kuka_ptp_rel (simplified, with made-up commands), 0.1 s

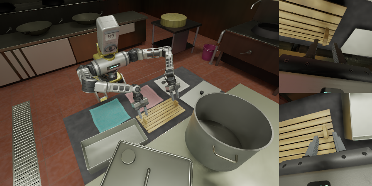R joints 109 10 -114 92 -102 65 -94, 525 1 80, 48 0 -88, 0 -100 0, 39. L joints 99 64 -102 105 -108 64 -134, 527 309 81, 48 0 -88, 0 100 0, 40. Torso joints 226. Base. Camera 1029 -365 892, -61 40 -69, 56 83 -1

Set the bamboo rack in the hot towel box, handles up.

R: PTP_REL {A1 -0.41, A2 -0.17, A3 -0.19, A4 -0.46, A5 -0.27, A6 -0.27, A7 -0.09}
L: PTP_REL {A1 -0.38, A2 -0.26, A3 -0.11, A4 -0.35, A5 -0.26, A6 -0.41, A7 0.08}
